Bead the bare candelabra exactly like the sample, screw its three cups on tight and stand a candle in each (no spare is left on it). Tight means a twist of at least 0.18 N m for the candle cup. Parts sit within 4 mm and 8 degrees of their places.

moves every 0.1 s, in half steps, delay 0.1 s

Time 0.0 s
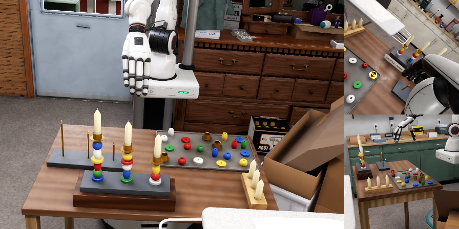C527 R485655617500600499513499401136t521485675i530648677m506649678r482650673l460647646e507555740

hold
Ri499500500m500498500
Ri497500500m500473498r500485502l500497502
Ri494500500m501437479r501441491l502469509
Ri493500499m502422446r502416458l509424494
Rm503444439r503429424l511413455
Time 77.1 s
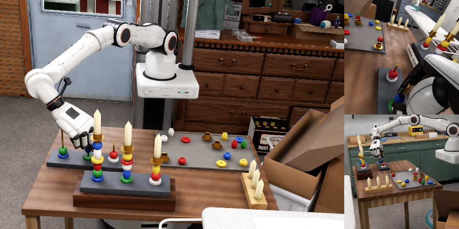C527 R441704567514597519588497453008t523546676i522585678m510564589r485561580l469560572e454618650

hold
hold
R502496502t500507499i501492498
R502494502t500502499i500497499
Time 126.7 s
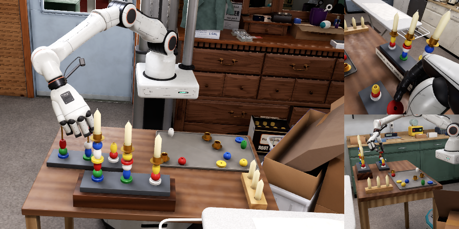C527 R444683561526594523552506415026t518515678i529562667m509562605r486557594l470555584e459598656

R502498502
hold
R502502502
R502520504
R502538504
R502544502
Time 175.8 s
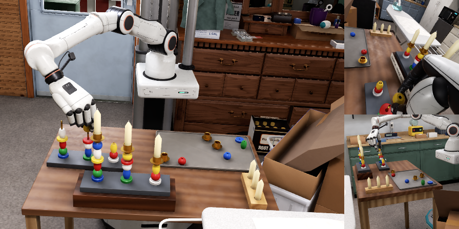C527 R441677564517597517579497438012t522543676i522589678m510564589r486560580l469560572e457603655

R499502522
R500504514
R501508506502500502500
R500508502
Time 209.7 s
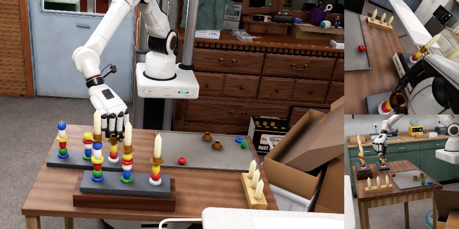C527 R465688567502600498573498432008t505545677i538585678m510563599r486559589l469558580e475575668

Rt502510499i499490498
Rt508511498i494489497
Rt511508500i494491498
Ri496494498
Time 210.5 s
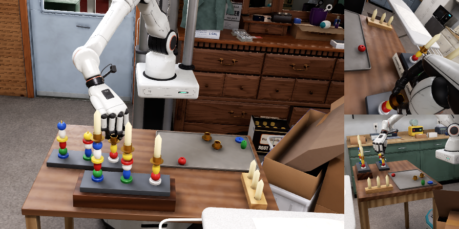C527 R465688567502600498573498432003t508547676i534580678m510563599r486559589l469558580e475575668

Rt513509497i493494497
Rt513510497i494492497
Rt511511497i495491497
Rt505500500i496501500
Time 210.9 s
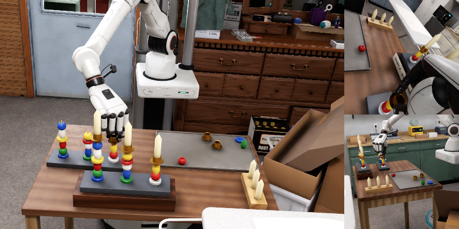C527 R465688567502600498573498432009t518543677i525585678m510563599r486559589l469558580e475575668

Rt501498500i498503500
Rt500496499i500505499
Rt497497499i502504499
Rt491499500i508501500
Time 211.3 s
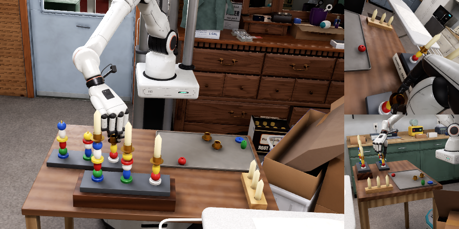C527 R465688567502600498573498432014t521541676i522589678m510563599r486559589l469558580e475575668

Rt485504500i514496501
Rt484508500i516492500
Rt489509500i510491500
Rt498510500i502491499
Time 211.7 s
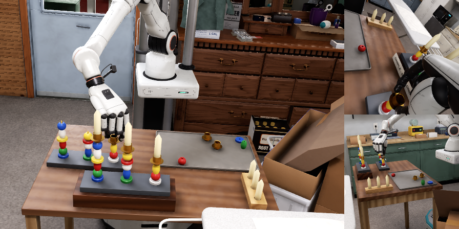C527 R465688567502600498573498432005t503546676i540583678m510563599r486559589l469558580e475575668

Rt506511499i495490498
Rt510511499i494489497
Rt510507499i495494498
Rt510506499
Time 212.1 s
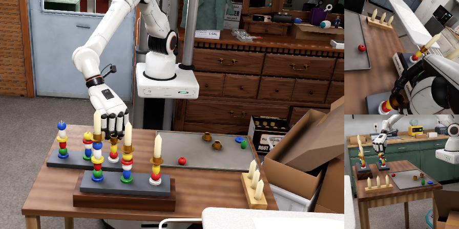C527 R465688568502600498573498432000t504551676i537577678m510563599r486559589l469558580e475575668

Rt511506499i495495498
Rt512506498i494495497
Rt513507498i493495497
Rt514508497i493494496
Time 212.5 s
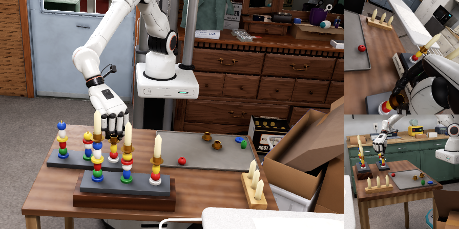C527 R465688567502600498573498432004t509547677i533581678m510563599r486559589l469558580e475575668

Rt513510497i493493497
Rt512511497
Ri497490497
Rt503499500i498502500
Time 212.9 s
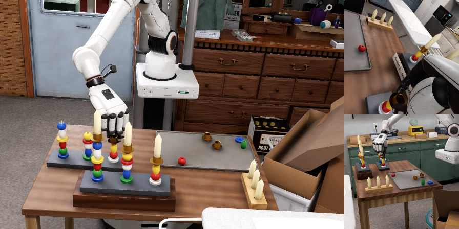C527 R465688568502600498573498432009t520544677i524585678m510563599r486559589l469558580e475575668

Rt500496500i498505500
Rt499495500i500505500
Rt494497500i506503500
Rt487502500i512498500
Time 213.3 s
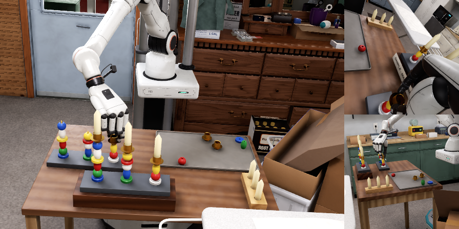C527 R465688567502600498573498432016t520539677i524590678m510563599r486559589l469558580e475575668

Rt483507500i516493500
Rt486509499i513491499
Rt494510499i505491499
Rt503511499i497490498
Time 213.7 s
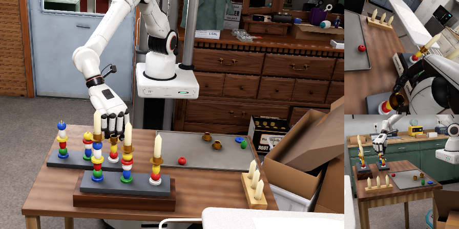C527 R465688567502600498573498432003t502548676i541581678m510563599r486559589l469558580e475575668

Rt509511499i494489498
Rt511507500i495493498
Ri496494498
Rt510506499i495495497
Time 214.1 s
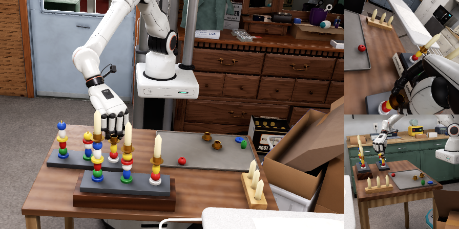C527 R465688567502600498573498432000t505550677i537578678m510563599r486559589l469558580e475575668

Rt511506498i494495497
R502500502t513507498i494495497
Rt513507497i493494497
Rt513509497i493493497
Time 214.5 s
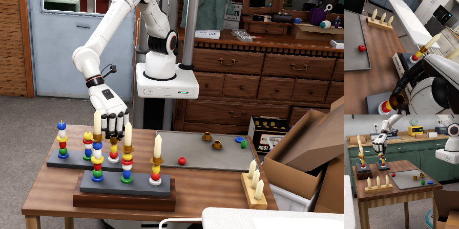C527 R465688567502600498573498432006t511545677i531582678m510563599r486559589l469558580e475575668

Rt513510497i494492497
Rt511512497i496491497
Rt505500500i496502500
Rt502497500i498504500
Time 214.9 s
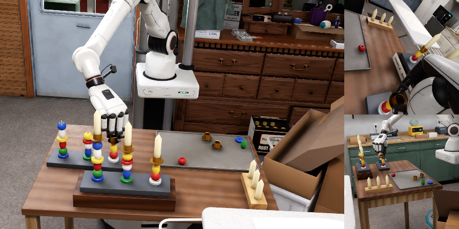C527 R465688567502600498573497432010t520543677i523585678m510563599r486559589l469558580e475575668

Rt501496500i499505500
Rt498497500i504503500
Rt490500500i510500500
Rt484505500i515495500
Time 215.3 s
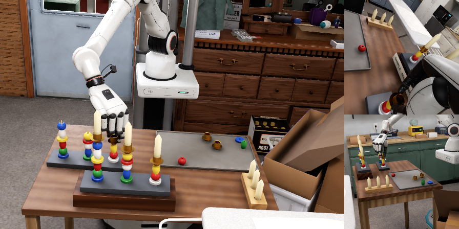C527 R465688567502600498573498432016t517539677i527590678m510563599r486559589l469558580e475575668

Rt484509500i515492500
Rt491510499i508492499
Rt500510499i500491499
Rt508511499i495489498
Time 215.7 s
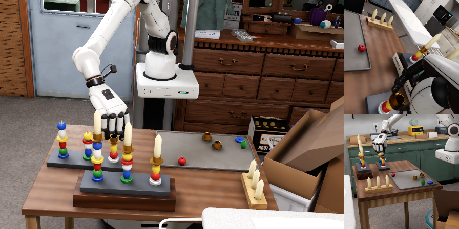C527 R465688567502600498573498432001t503549676i540580678m510563599r486559589l469558580e475575668

Rt510511499i494489497
Rt510507500i496494498
Rt510507499i495495498
Rt511506498i495495497
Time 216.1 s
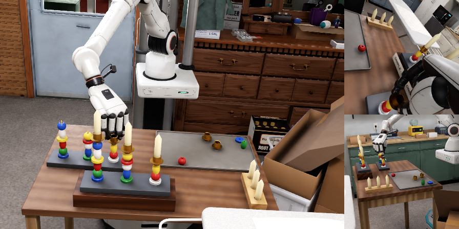C527 R465688567502600498573498432000t505550677i537578678m510563599r486559589l469558580e475575668

Rt512506498i494495497
Rt513507497i493495496
Rt514508497i493494497
Rt513510497i493493497
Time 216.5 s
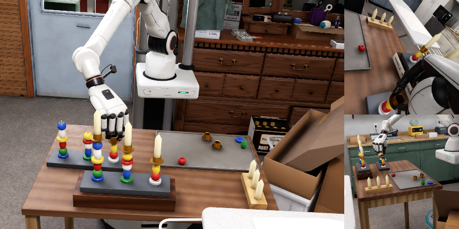C527 R465688567502600498573498432007t511545676i530583678m510563599r486559589l469558580e475575668

Rt511511497i495491497
Rt509512497
Rt503498500i498503500
Rt502496500i500505500
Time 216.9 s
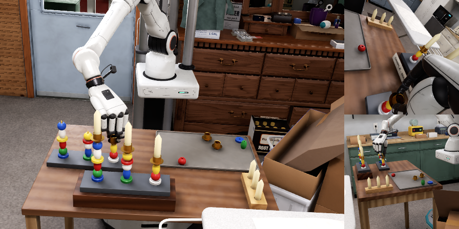C527 R465688567502600498573497432009t520543677i523585678m510563599r486559589l469558580e475575668

Rt499496500i501505500
Rt493498500i507502500
Rt486503500i513497500
Rt484508500i516493500
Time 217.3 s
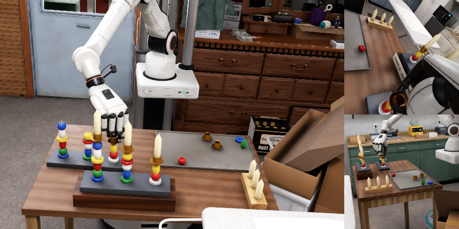C527 R465688567502600498573498432016t516539677i527590678m510563599r486559589l469558580e475575668

Rt488510500i511491500
Rt497510499i504491499
Rt505511499i497490498
Rt509511498i494489497
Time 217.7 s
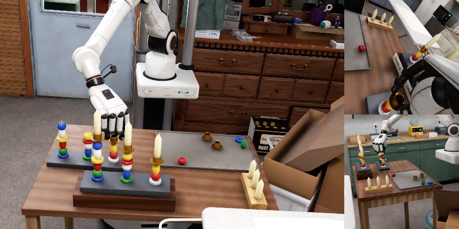C527 R465688567502600498573498432001t503549676i540580678m510563599r486559589l469558580e475575668

Rt510508499i495493498
Rt510507499i496495498
Rt511506499i495495498
Rt511507498i494496497
